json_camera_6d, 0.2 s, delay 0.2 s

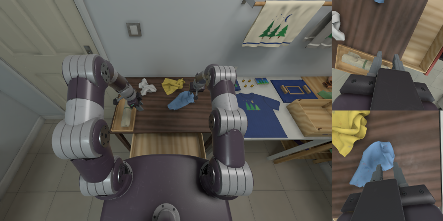R 202 -133 957, 0 22 98, 100 2 -1, 31. L -158 -24 805, 25 43 87, 18 86 -48, 31. Base. Head 0 57. Camera 1628, 0 -54 -84
{"right": {"position": [0.202, -0.133, 0.957], "rotation": [0.019, -0.975, 0.220, 1.000, 0.018, -0.009], "gripper": 0.031}, "left": {"position": [-0.158, -0.024, 0.805], "rotation": [0.953, -0.270, -0.134, 0.176, 0.860, -0.480], "gripper": 0.031}, "base": [0.000, 0.000, 0.000], "head": [0.002, 1.001]}

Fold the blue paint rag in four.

{"right": {"position": [0.202, -0.133, 0.957], "rotation": [0.020, -0.975, 0.220, 1.000, 0.018, -0.009], "gripper": 0.031}, "left": {"position": [-0.115, -0.026, 0.833], "rotation": [0.915, -0.392, -0.100, 0.301, 0.824, -0.481], "gripper": 0.031}, "base": [0.000, 0.000, 0.000], "head": [0.003, 1.001]}
